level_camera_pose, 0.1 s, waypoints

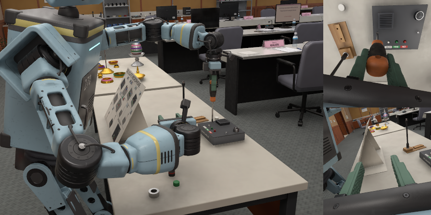R 11 387 1009, -23 5 97, 97 0 23, 50. L 216 394 1397, -1 100 0, 3 0 -100, 32. Base. Camera 608, -1 33 94, 100 4 0
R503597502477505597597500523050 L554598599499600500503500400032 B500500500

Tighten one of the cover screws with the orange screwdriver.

L554597600499600500539500408001
